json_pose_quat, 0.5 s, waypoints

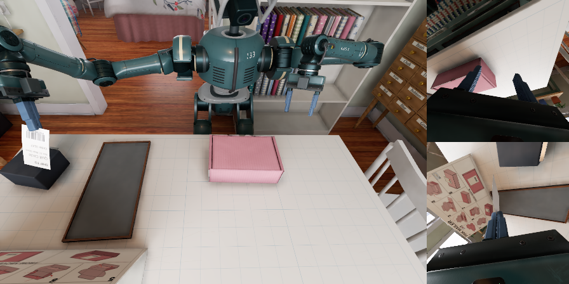R 488 -581 223, 60 21 -77, -80 15 -58, 0. L 362 202 157, 42 -7 -90, 60 77 21, 70. Base. Camera 892 -151 584, -67 7 -74, 7 100 3
{"right": {"position": [0.488, -0.581, 0.223], "rotation": [0.310, -0.640, 0.691, -0.133], "gripper": 0.000}, "left": {"position": [0.362, 0.202, 0.157], "rotation": [0.215, 0.334, 0.917, 0.038], "gripper": 0.070}, "base": [0.000, 0.000, 0.000]}

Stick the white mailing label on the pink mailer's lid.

{"right": {"position": [0.547, -0.458, 0.244], "rotation": [0.280, -0.640, 0.698, -0.155]}, "left": {"position": [0.342, 0.321, 0.156], "rotation": [0.156, 0.087, 0.984, 0.009]}}
